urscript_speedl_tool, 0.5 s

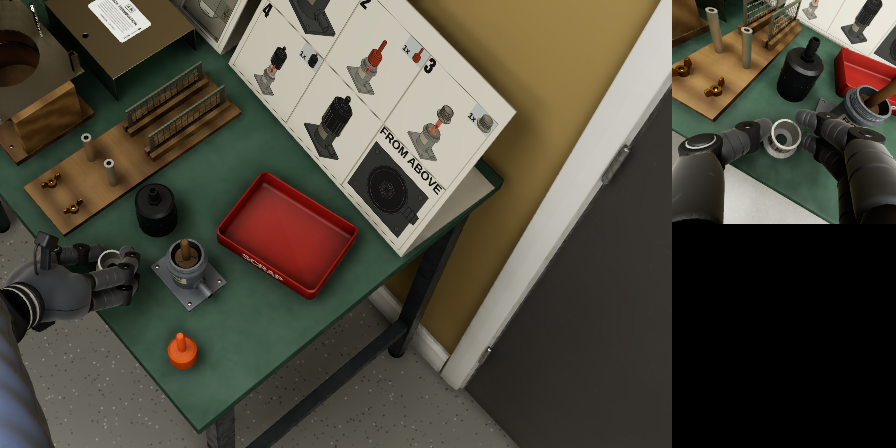R -207 1338 569, 44 64 63, 89 -21 -40, 27, tips 0 -25 176, 15 22 177, -15 27 178. Base. Camera 1376, 7 90 43, 100 -8 0

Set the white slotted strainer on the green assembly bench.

speedl(in_tool([0.025, 0.009, -0.021, 0.00, 0.00, 0.00]), a=5)
rq_move(195)
set_thumb([0.000, -0.017, 0.003])
set_index([0.000, 0.010, 0.000])
set_middle([0.000, 0.018, 0.003])
set_base([0.000, 0.000, 0.000])
